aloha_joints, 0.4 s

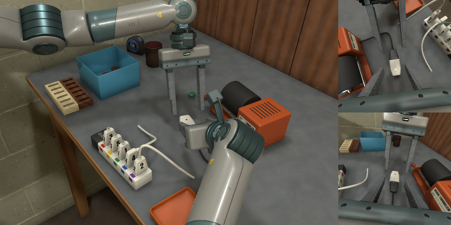R joints 30 33 -22 96 -102 65 -41, 688 -165 866, 39 75 -53, 89 -46 0, 62. L joints 69 -9 -45 38 -121 96 -82, 728 -96 862, -16 -30 -94, -89 46 0, 68. Torso joints 696. Camera 213 -582 1399, 53 58 -62, 74 -67 1
[1.209, -0.152, -0.782, 0.655, -2.118, 1.672, -1.426, 0.53, 0.516, 0.581, -0.381, 1.677, -1.772, 1.129, -0.716, 0.49, 0.696]

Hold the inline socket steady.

[1.174, -0.168, -0.803, 0.621, -2.128, 1.614, -1.438, 0.53, 0.523, 0.524, -0.421, 1.587, -1.795, 1.095, -0.779, 0.49, 0.696]
